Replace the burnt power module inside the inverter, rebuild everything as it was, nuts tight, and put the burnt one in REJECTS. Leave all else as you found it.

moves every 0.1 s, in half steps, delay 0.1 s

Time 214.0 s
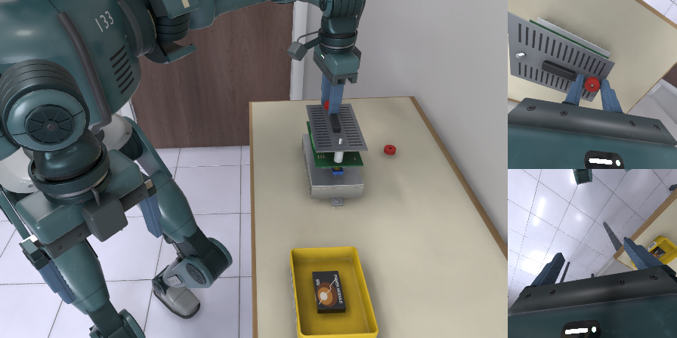C542 R455599319501600500567499574110e387551286 L535614421500600500460500592032e516572493

L500500500500394500500
L500500500500392500500
L500500500499400502500
L500500500500436500500
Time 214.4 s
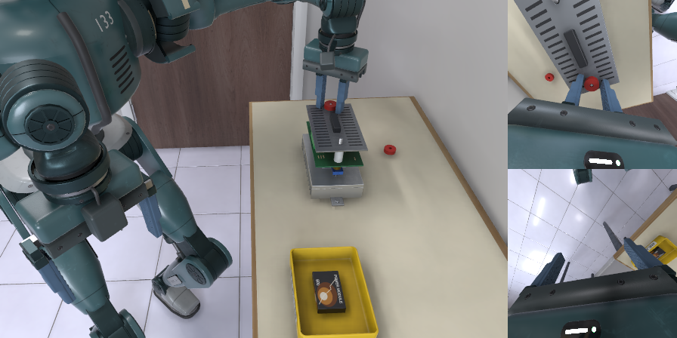C542 R455599319501600500567499574110e387551286 L535614421500600500407500537032e516572493

L500500500500476500500
hold
hold
L500500500500508500468
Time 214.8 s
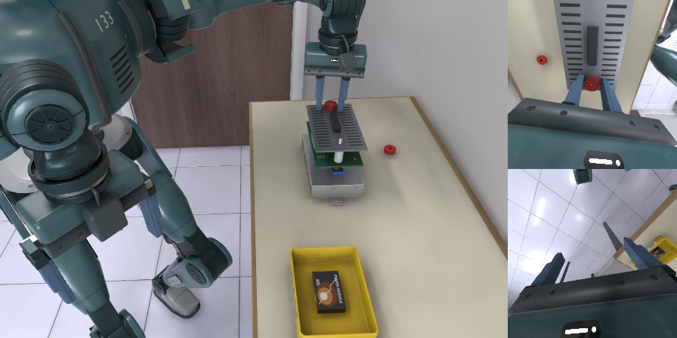C542 R455599319501600500567499574110e387551286 L535614421500600500402500519032e516572493

L500500500500524500500
L500500500500560500500
L499500502500594500500
L499500502500610500500
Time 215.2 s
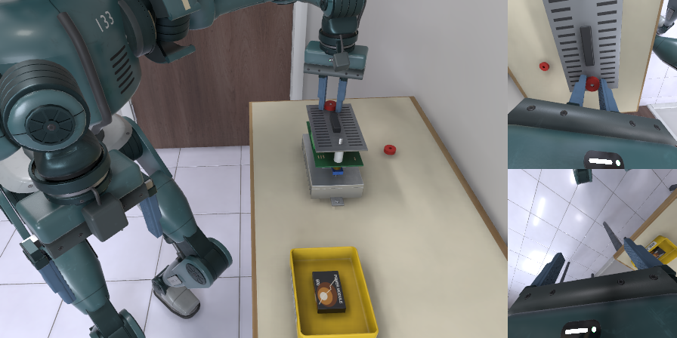C542 R455599319501600500567499574110e387551286 L535614421500600500412500547023e516572493

L499500502501614498500
L500500500501614498500
L500500500501614498500
L500500500500614500500
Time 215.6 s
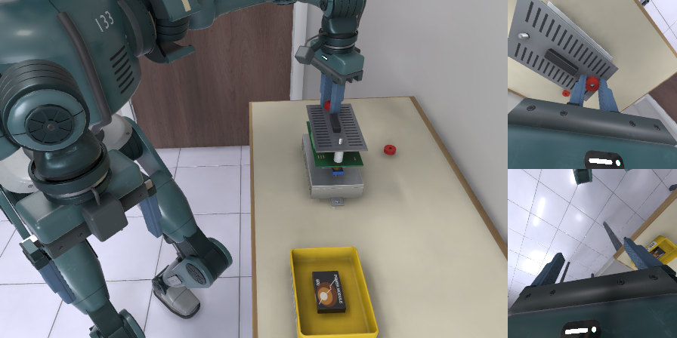C542 R455599319501600500567499574110e387551286 L535614421500600500475500597023e516572493

L500500500501614498500
L500500500501614498500
L500500500500614500500
L498500499501614498500
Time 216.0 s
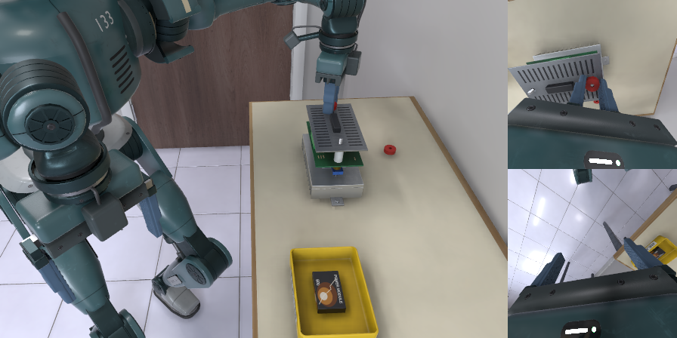C542 R455599319501600500567499574110e387551286 L535614421500600500555500583023e516572493

L498500499501614498500
L498500499500614500500
L498500499500614500500
L498500499500614500500
